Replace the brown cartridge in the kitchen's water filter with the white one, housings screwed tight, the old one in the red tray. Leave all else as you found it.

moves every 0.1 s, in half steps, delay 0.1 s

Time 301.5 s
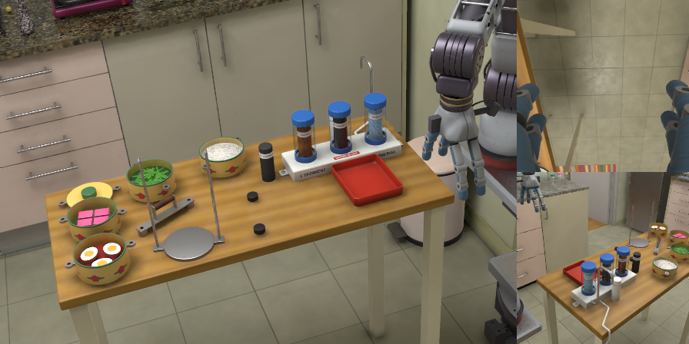C534 R571721572500600500530500405126t518426647i518574647m482574647r482426647e616638653

hold
R493500510500510500500t500504500i500496500m500496500r500504500
R483502525500526500500t500507500i500493500m500493500r500507500
R467502548500538500500t500510500i500490500m500490500r500510500
R454504568500540500500t500510500i500490500m500490500r500510500
R445504581500540500500t500509500i500490500m500490500r500510500
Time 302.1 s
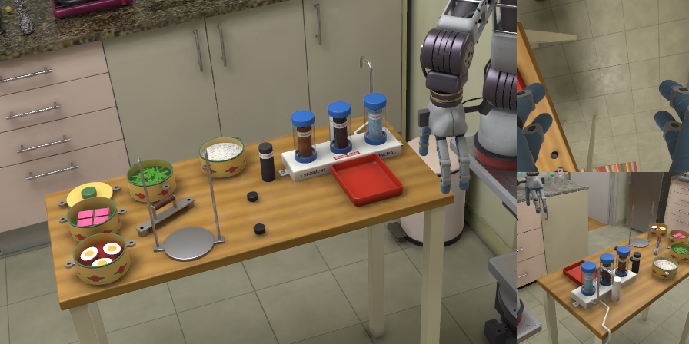C534 R566722579500600500510500401114t518435647i518565647m482565647r482435647e616637656

R443504586500540500500t500507500i500489500m500489500r500511500
R442504589500540500500t500505500i500489500m500489500r500511500
R441506587500540500500t500505500i500490500m500490500r500510500
R441506587503540501500t500506500i500496500m500496500r500504500
R439504588503540501500t500507500i500496500m500496500r500504500
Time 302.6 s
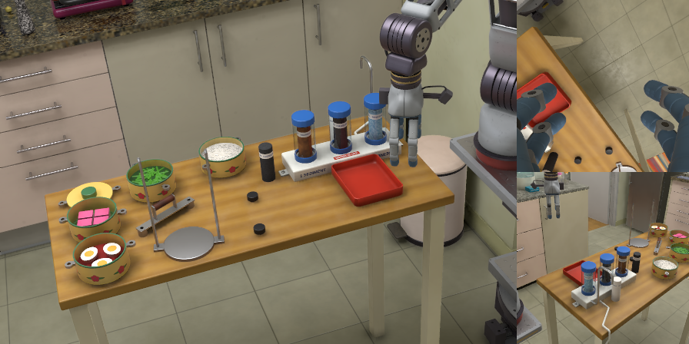C534 R551723602500600499474499404088t518446647i518550647m482550647r482450647e616635666

R440504590503540501500t500501500i500493500m500493500r500507500
R441506587500540500500t500514499i500472496m500472496r500528496
R441506587500538500500t500499500i500500499m500500499r500500499
R441504587501538502500t500501500i500506500m500506500
R441504587503540501500t500500499i500511501m500511501r500489501
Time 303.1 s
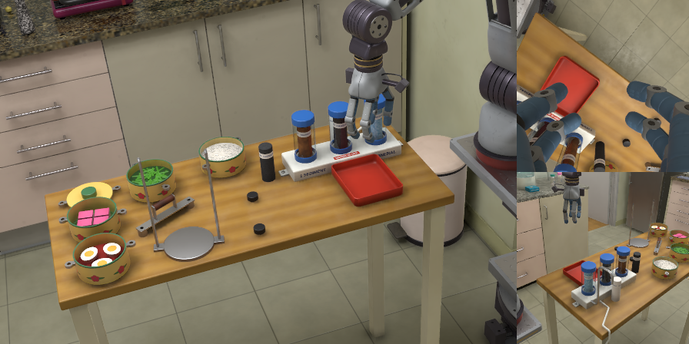C534 R535725626500600499441500419066t518454647i518536646m482536646r482464646e614635671

R441504587503540501500t500500499i500507500m500507500r500493500
R439506588500540500500i500503500m500503500
R441504587500540500500t500498500
R439506588503540501500
R441506587503540501500
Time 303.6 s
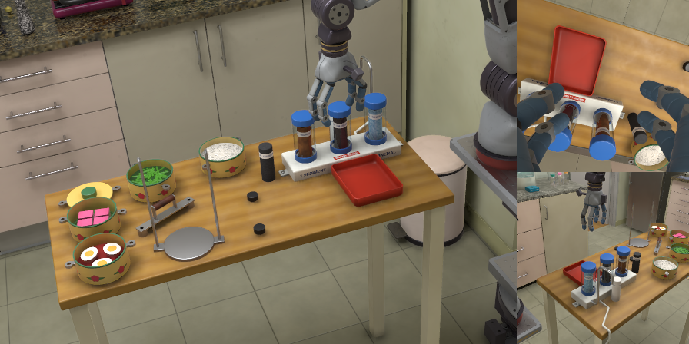C534 R519726649501600499416500447077t518453646i518546647m482546647r482453646e607636674

R442506589501540502500
R441510587500540500500
R447524580500540500500
R454540568503538501500
R469546547503538501500
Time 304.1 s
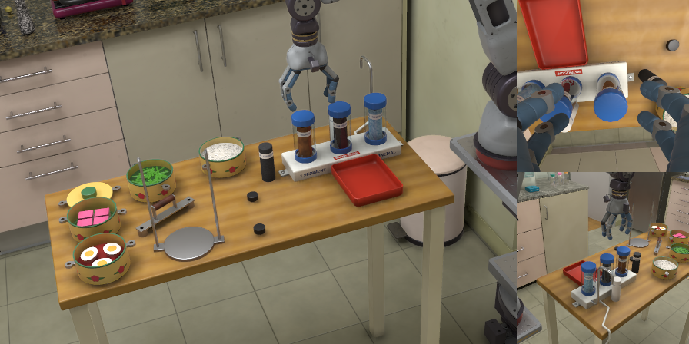C534 R505730672501600499402500481078t518453646i518547647m482547647r482453646e596639679

R482546524500540500500
R495532509501530502500
R498514501501514502500
hold
hold
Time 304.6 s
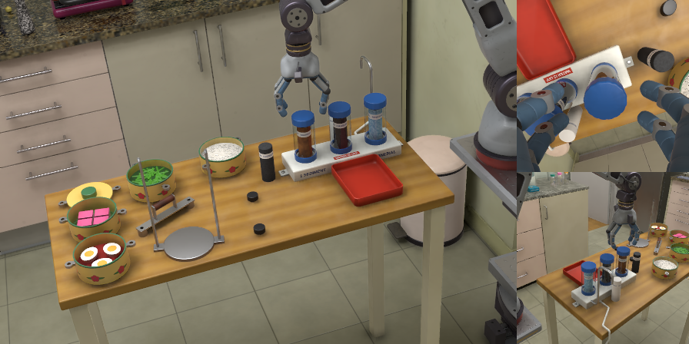C534 R501738677500600500400500505078t518453646i518547647m482547647r482453646e590641680

R501500502500502500500t500501500r500501500
R498510505500516500500t500505500i500496500m500496500r500505500
R498520510500530500500t500506500i500495500m500495500r500506500
R496532511500538500500i500495500m500495500
R497536508500538500500t500505500i500495500m500495500r500505500
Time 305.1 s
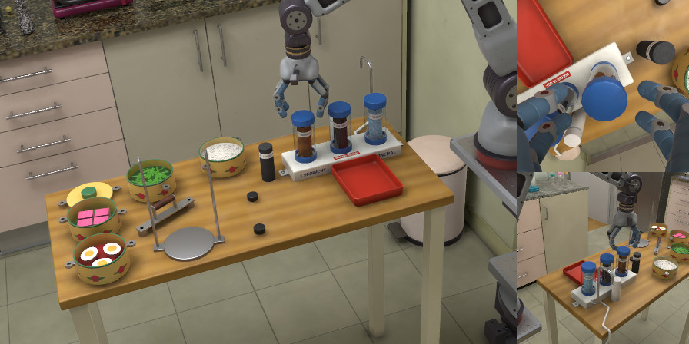C534 R501741678500600500402500520070t518457646i518543647m482543647r482457646e589642681

R498532505500524500500t500505500i500495500m500495500r500505500
R499522503t500505500i500495500m500495500r500505500
R500512500t500505500i500495500m500495500r500505500
Rt500505500i500495500m500495500r500505500
Rt500504500i500495500m500495500r500505500
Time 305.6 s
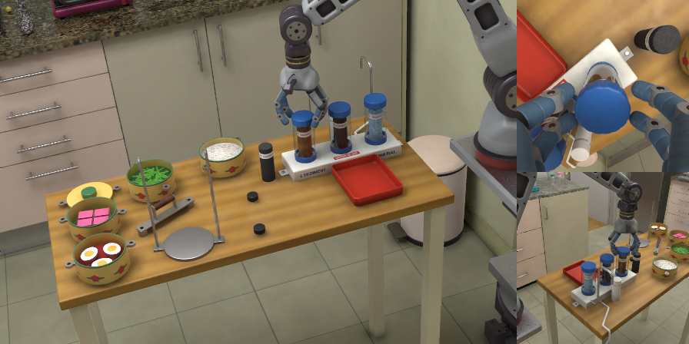C534 R501747679500600500406500534056t518465646i518537647m482537647r482464646e586643681

Rt500504500i500495500m500495500r500505500
Rt500504500i500495500m500495500r500505500
Rt500504500i500495500m500495500r500505500
Rt500504500i500495500m500495500r500500501
Rt500501500i500495500m500499500r500499500
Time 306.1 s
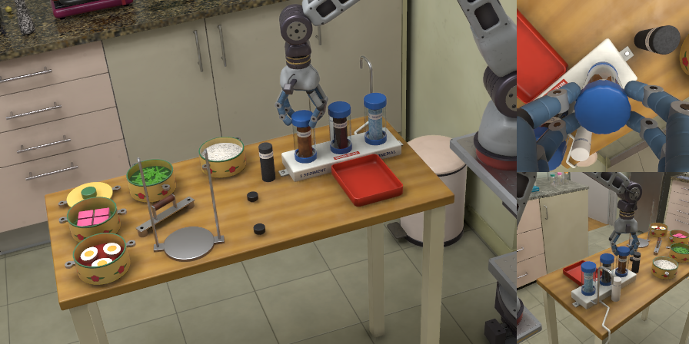C534 R501747679500600500406500534043t518470646i518530647m482531647r482469647e586643681

Ri500499500r500501500
Rt500514496i500480494m500479494r500522494
Rt500529489i500461482m500460482r500541482
Rt500538482i500450470m500448470r500552470
R500500500500492500500
R500500500500456500500t499534483i500452471m500450471r500550471
R500498500500414500500
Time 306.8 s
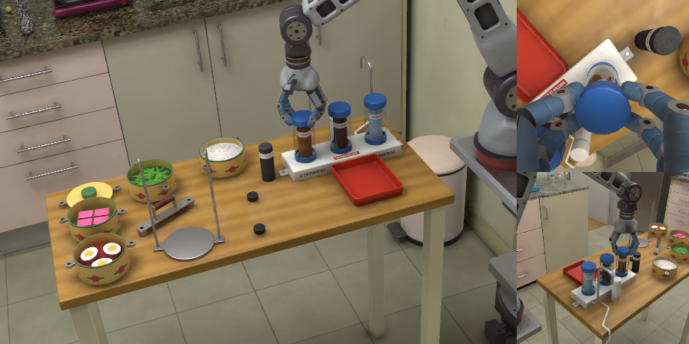C534 R501747679500600500405500532035t519475645i518526646m482528646r482472646e586643681

R500498500500392500500
R498498501500386500500
R498498501500386500500
R498498501500386500500
R498498501500388500500
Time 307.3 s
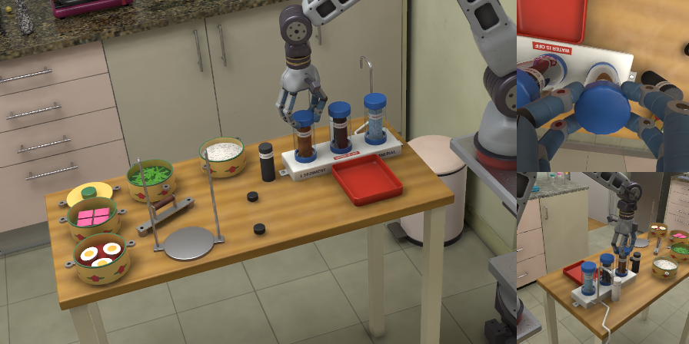C534 R501747679500600500417500444035t519475645i518525646m482528646r482471646e586643681

R498498501500388500500
R496498500498386501500
R496498500498386501500
R496498500500388500500
R496498500501388502500
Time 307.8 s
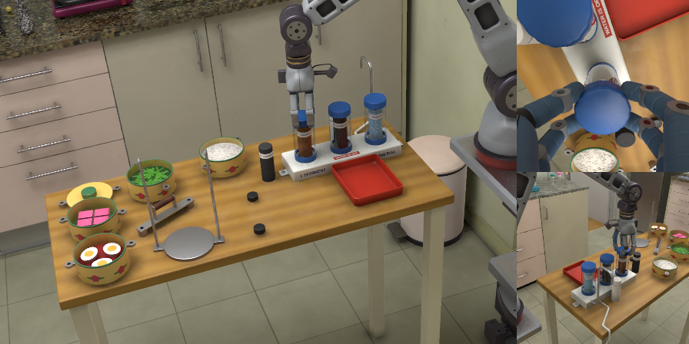C534 R501747679500600500505500400035t519475645i518526646m482528646r482472646e586643681

R495498498498388501500
R497498497498388501500
R497498497498388501500
R497498497501394502500
R496500495500432500500
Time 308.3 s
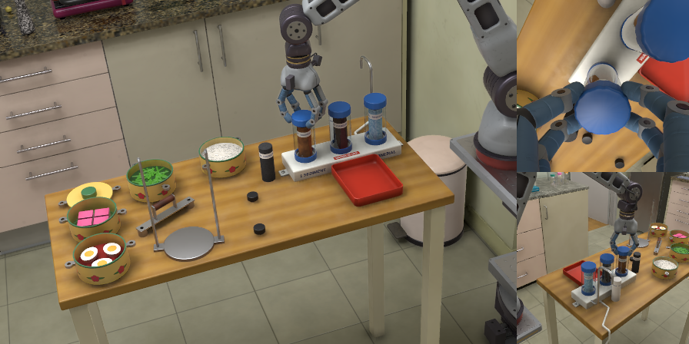C534 R501747680500600500588500453035t519475645i518526646m482528646r482472646e586643681

hold
R498500496498496501500
hold
hold
R500500500500500500500
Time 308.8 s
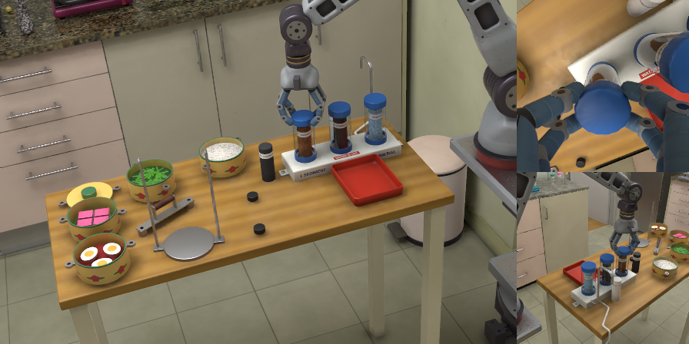C534 R501747680500600500598500481035t519475645i518526646m482528646r482472646e586643681

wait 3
R498500496t499529487i501457478m501456478r501544478
R497500495500502500500t499513496i500480494m500479494r500521494
Rt500499500i500499500m500499500r500500501
Ri500499500m500501500
Ri500499500r500499500
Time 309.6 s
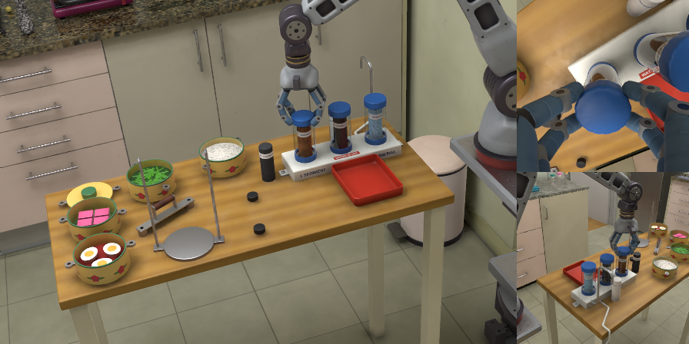C534 R501747680500600500598500481039t520473645i518528646m482530646r482470646e586643681

R499500498500508500500t500500499i500499500
R500500500500546500500t500499500i500500499m500501500r500498500
R499500498500588500500t499494500i500506500m500504500r500495500
R499500498500610500500t499493501i500507500m500505500r500493500
R500500500500616500500t499493501i500507500r500495500
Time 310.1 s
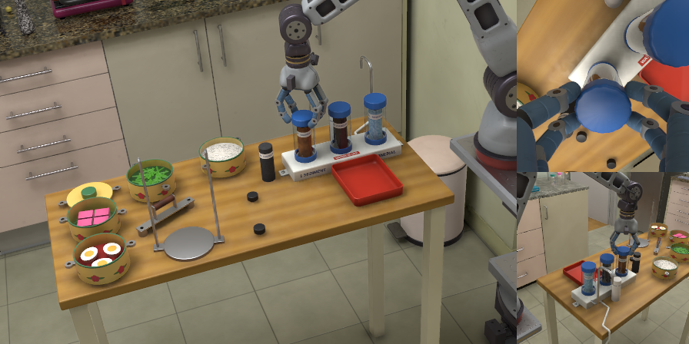C534 R501747679500600500582500442046t519469645i518532646m482533646r482467646e586643681

R501502502500616500500t499497501i500503500m500502500r500499500
R500500500500614500500
R500500500500614500500i500499500
R500500500500614500500
R500500500500614500500
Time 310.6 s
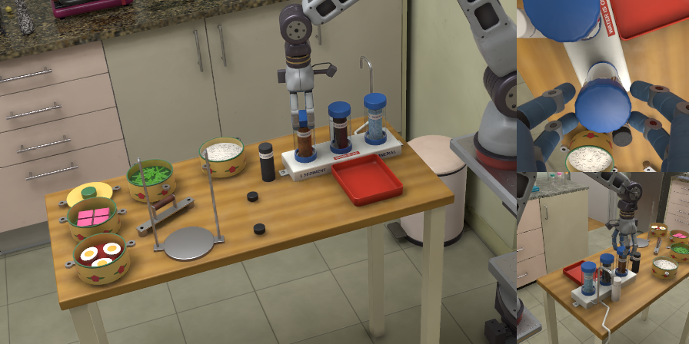C534 R501747680500600500491500400055t518464647i518536646m482535646r482465646e586643681

R500500500500614500500
R500500500500614500500
R500500500500614500500
R500500500499614498500
R500500500499614498500
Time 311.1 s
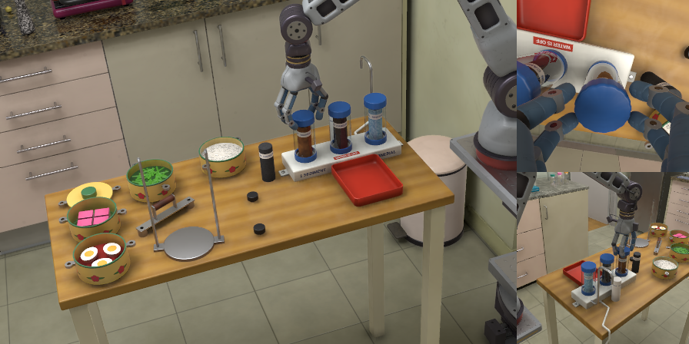C534 R501747679500600500409500458055t518464647i518535646m482535646r482465646e586643681

R500500500500616500500
R500500500502616499500
R500500500500614500500
R500500500500614500500
R502500499500614500500
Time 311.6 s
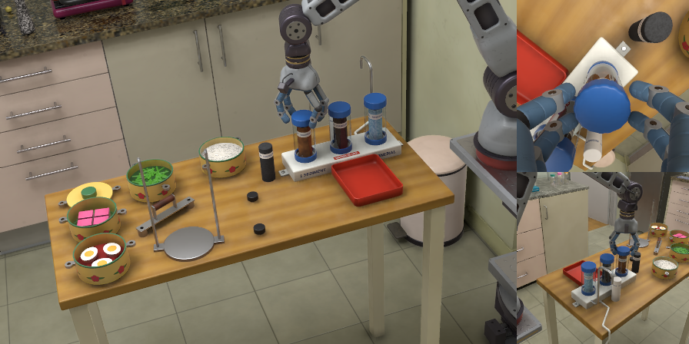C534 R501747679500600500419500558055t518464647i518535646m482535646r482465646e586643681

R500500500500614500500
R500500500500614500500
R500500500500614500500
R500500500502614499500
R500500500502614499500
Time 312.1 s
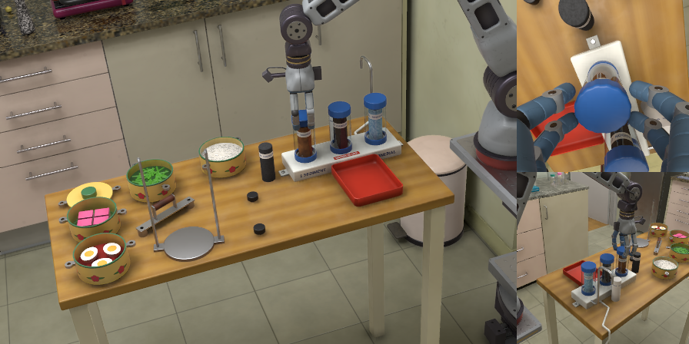C534 R501747679500600500509500600055t518464647i518535646m482535646r482465646e586643681

R500500500500614500500
R500500500500614500500
R500500500500614500500
R500500500500606500500
R500500500500568500500
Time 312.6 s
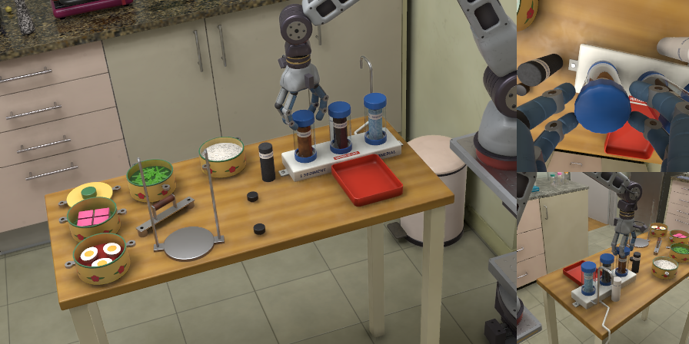C534 R501747679500600500591500543055t518464647i518535646m482535646r482465646e586643681

R500500500500526500500
hold
R500500500500500500500
Rt500502500i500499500m500498500r500502500
Rt500505500i500495500m500495500r500505500
hold
Rt500505500i500495500m500495500r500505500
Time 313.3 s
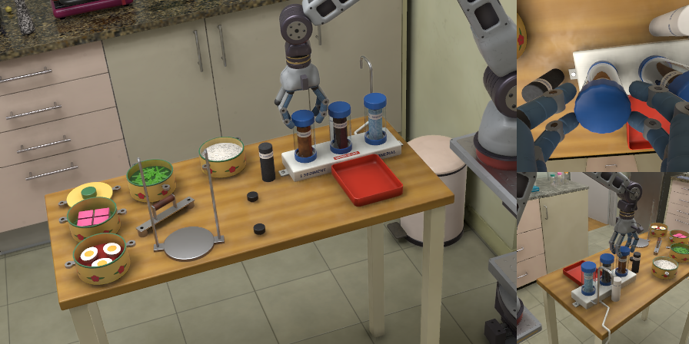C534 R501747679500600500597500523052t518466647i518534646m482534646r482466646e586643681

Rt500505500i500495500m500495500r500505500
Rt500502500i500495500m500495500r500505500
R500500500500492500500i500499500m500499500r500501500
R500500500500454500500t500515496i500479494m500479494r500521494
R500500500500412500500t500529488i500461482m500460482r500540482
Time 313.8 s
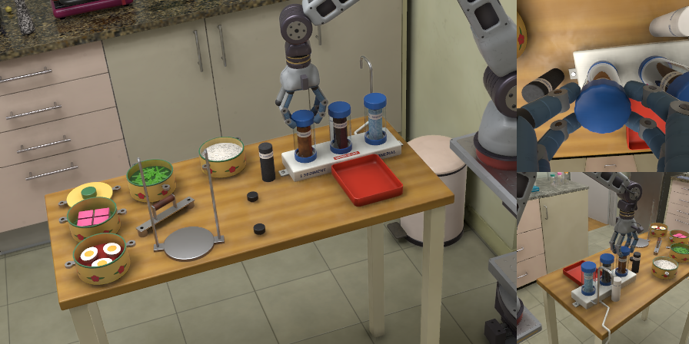C534 R501747679500600500597500525044t518470647i518530647m482530647r482470647e586643681

R500500500500390500500t500538481i500449470m500449470r500551470
R500498500500386500500i500451471m500450471
R500498500500386500500i500451472r500549472
R500498500500386500500t500535483
R500498500498384501500
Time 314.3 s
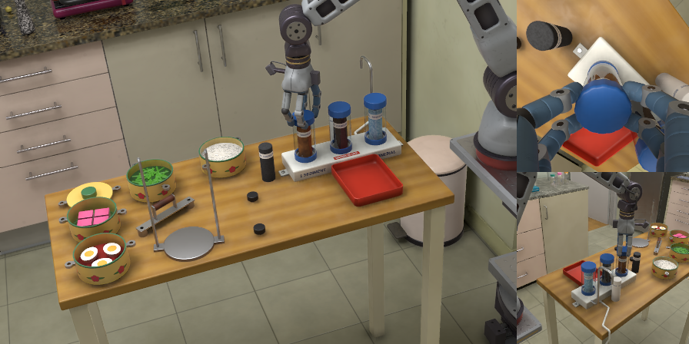C534 R501747679500600500538500593038t519473646i518527646m482528646r482473646e586643681

R501498502498384501500
R500498500500386500500
R500498500500386500500
R500498500498386501500
R500498500498386501500
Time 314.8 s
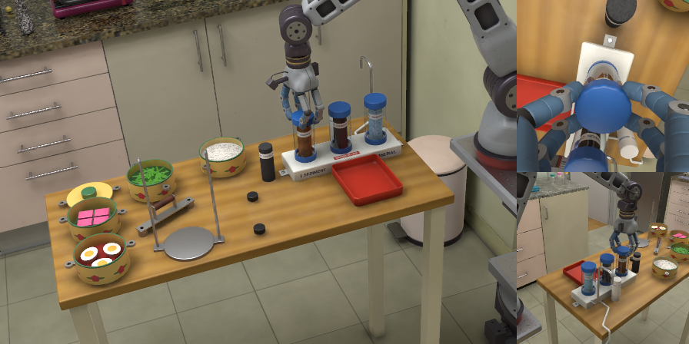C534 R501747679500600501439500579037t520474645i518527646m482527646r482473646e586643681

R500498500500386500500
R500498500500386500500
R500498500499386498500
R500498500499384498500
R500498500500384500500
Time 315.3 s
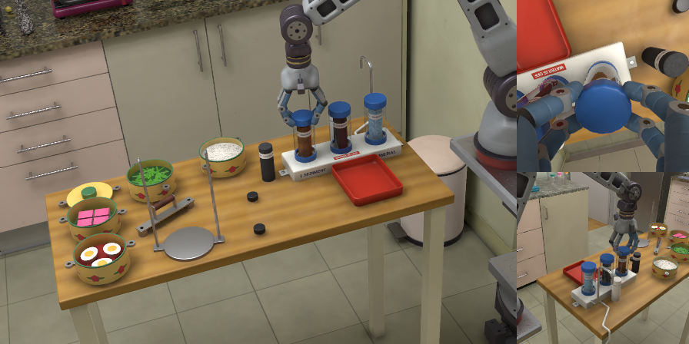C534 R501747679500600500401500487037t520474645i518527646m482527646r482473646e586643681

R500498500498386501500
R500498500499386498500
R500498500499386498500
R500498500500386500500
R500498500500386500500t498535483i501451471m501451471r501549471
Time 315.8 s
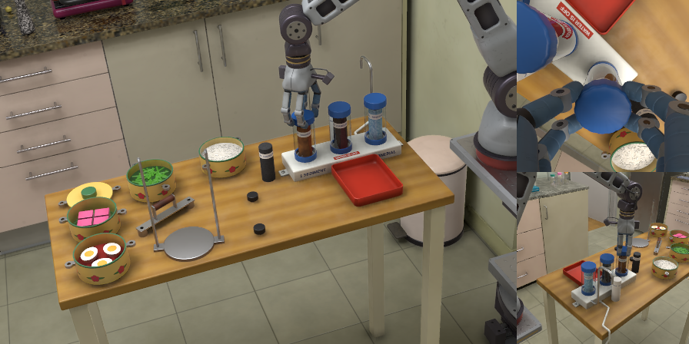C534 R501747679500600500462500407037t520474645i518527646m482527646r482473646e586643681

R500498500500384500500i501451471m501451471r501549471
R500498500500386500500i501451471m501451471r501549471
R500498500500386500500i501451471m501451471r501549471
R500498500500386500500i501451471m501451471r501549471
R500498500500386500500i501451471m501451471r501549471
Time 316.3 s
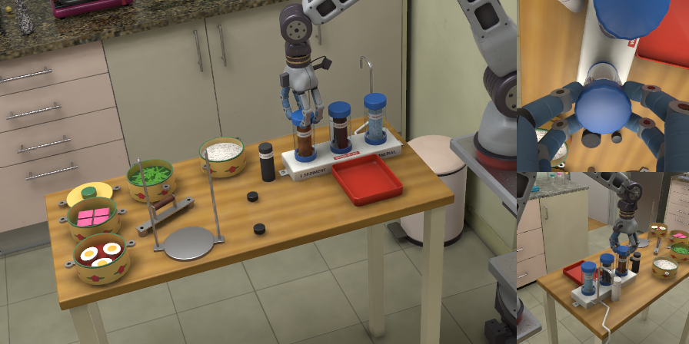C534 R501747679500600500561500421038t519474645i518527646m482527646r482473646e586643681

R500498500500392500500i502451471m502451471r502549471
R500498500500432500500i502451471m502451471r502549471
R500498500500474500500i502451471m502451471r502549471
Ri502451471m502451471r502549471
Ri502451471m502451471r502549471
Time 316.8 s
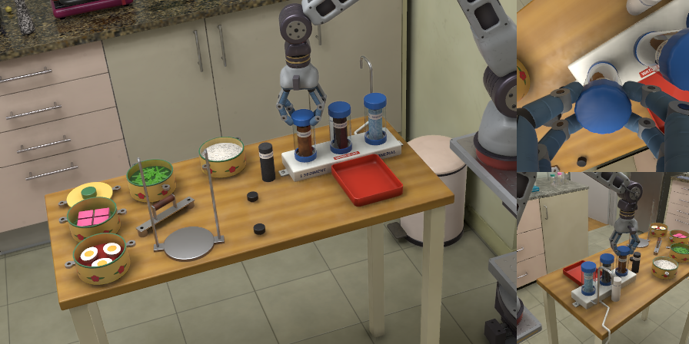C534 R501746679500600500598500481038t519474645i518527646m482527646r482473646e586643681

Ri502451471m502451471r502549471
Ri502451471m502451471r502549471
Ri502451471m502451471r502549471
Ri502451472m502451471r502549472
Ri502451472m502451471r502549472
Ri502451472m502451471r502549472
Ri502451471m502451471r502549471
Ri502451471m502451471r502549471
Rt499519494i501472490m501472490r501528490
Rt500500501i500499500m500499500r500501500
Rt500499500i500500501m500500501r500500501
Ri500501500m500501500r500499500
Rt500500499
Rt500500499i500500499m500500499r500500499
R500500500500524500500t500496499i500504499m500504499r500496499
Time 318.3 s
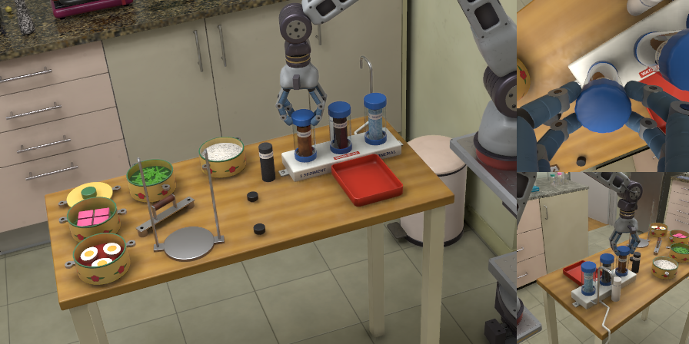C534 R501746679500600500598500481043t519471646i518530647m482530647r482470647e586643681

R500500500500568500500t499494500i500505500m500505500r500494500
R501498502500600500500t499494501i500506500m500505500r500494500
R501500502500612500500t499497501i500503500m500502500r500497500
R500500500500612500500t500500501i500501501r500499501
R499500498502612499500
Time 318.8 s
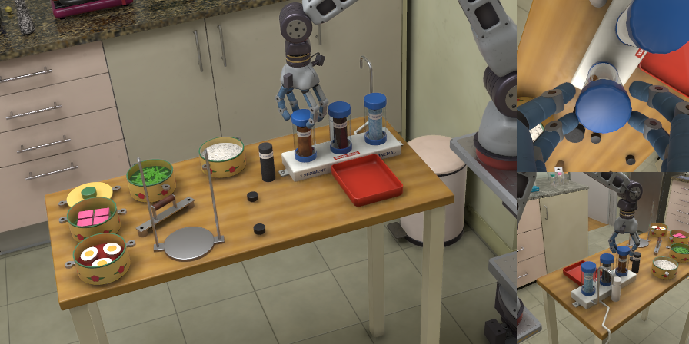C534 R501746680500600500568500427055t518464646i518536646m482535646r482465646e586643681

R500500500502612499500
R500500500500614500500i500499500m500500501
R500500500500614500500
R500500500500612500500
R500500500500612500500
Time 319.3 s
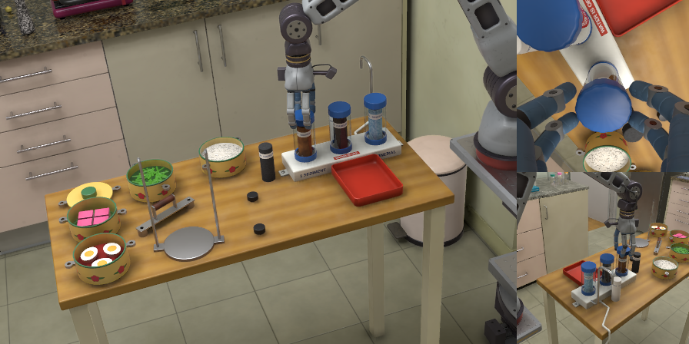C534 R501746680500600500472500404054t519465647i518535647m482535647r482464647e586643681

R500500500500612500500
R500500500500614500500
R500500500500614500500
R500500500500612500500
R500500500500612500500
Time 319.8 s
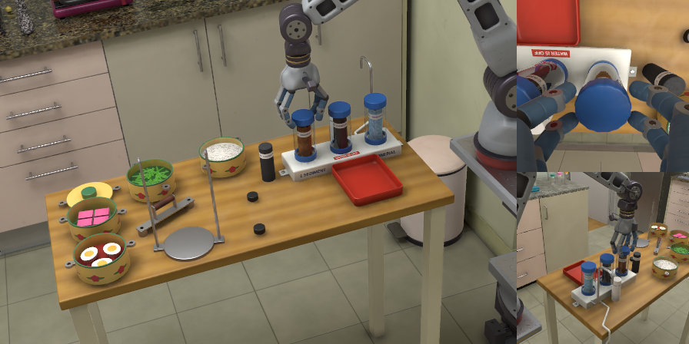C534 R501746680500600500403500475054t519465647i518535647m482535647r482465647e586643681

R500500500500612500500
R500500500500612500500
R500500500500588500500
R500500500500544500500
R502500499500512500500
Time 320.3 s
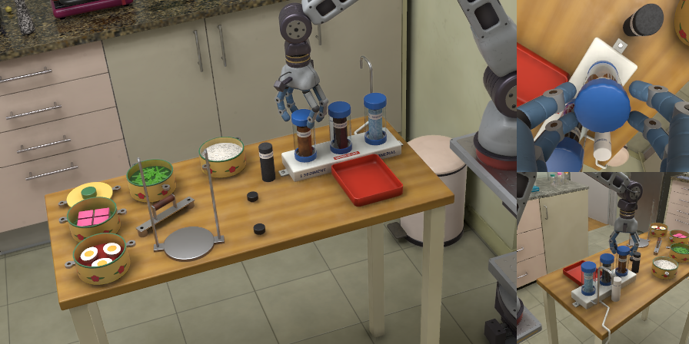C534 R501746680500600500424500565054t519465647i518535647m482535647r482465647e586643681

hold
R500500500
hold
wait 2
R498502501
hold
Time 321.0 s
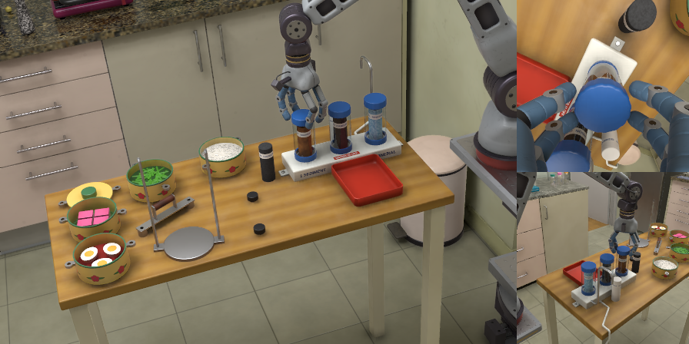C534 R501746680500600500427500569054t519465647i518535647m482535647r482465647e586643681

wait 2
Rt500504500i500496500m500496500r500504500
Rt500505500i500495500m500495500r500505500
Rt500505500i500495500m500495500r500506500
Rt500505500i500495500m500494500r500506500
Rt500500499i500495500m500494500r500502500
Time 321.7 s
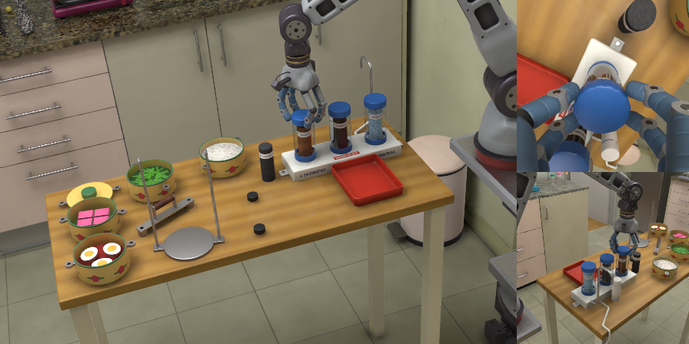C534 R501746680500600500427500569045t519469647i518531647m482531647r482469647e586643681

R500500500500492500500t500499500i500498500m500494500
R500500500500454500500t500515496i500480494m500480494r500522494
R500500500500414500500t500530489i500462483m500462483r500541482
R500500500500392500500t500540481i500449470m500450469r500553468
R500498500500388500500r500551469
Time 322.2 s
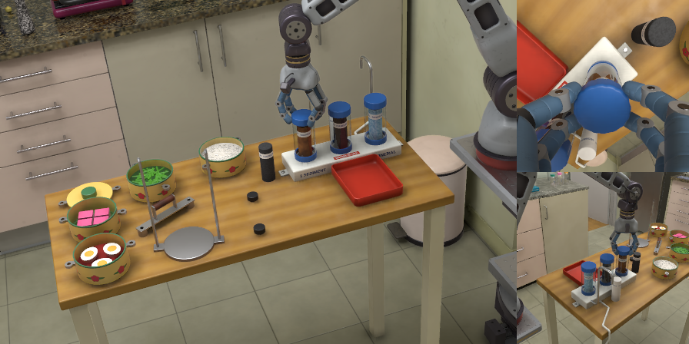C534 R501747680500600500406500533039t519472646i518527646m482527647r482472647e586643681

R500498500498388501500t499536482r500550470
R500498500498388501500r500550471
R500498500500388500500
R500498500500386500500
R500498500500386500500
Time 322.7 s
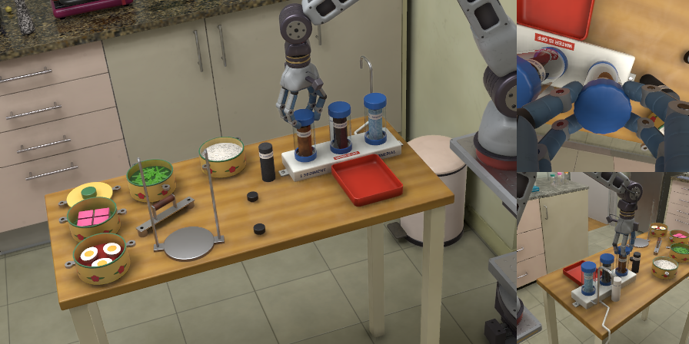C534 R501747679500600500423500436038t520473645i518527646m482526646r482473646e586643681

R500498500500388500500
R500498500500388500500
R501498502500388500500
R501498502500388500500
R501498502500386500500
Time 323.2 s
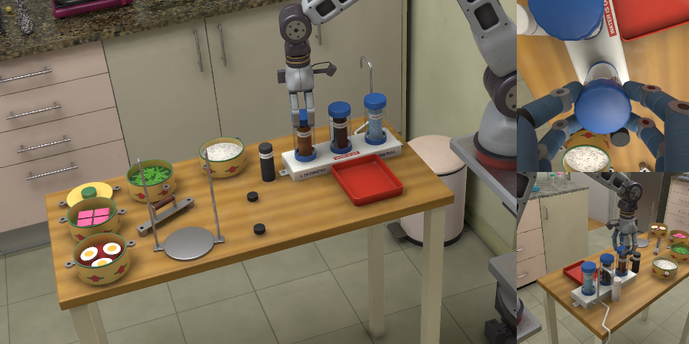C534 R501746679500600500515500401038t520474645i518527646m482527646r482473646e586643681

R501498502500386500500
R501498502500388500500
R501498502500388500500
R501498502500394500500
R501494502500432500500
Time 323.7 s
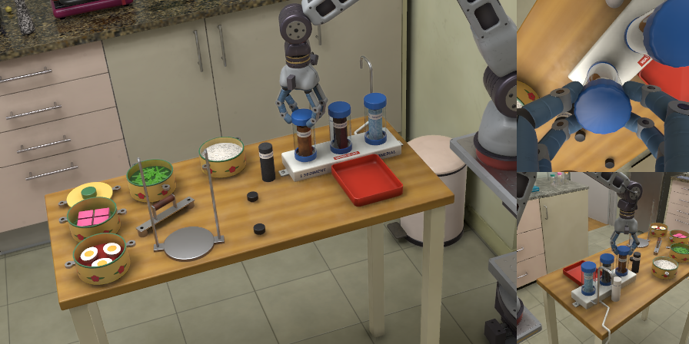C534 R501746679500600500592500462038t520474645i518527646m482527646r482473646e586643681

R499492503
R499492503
R500496500
hold
hold
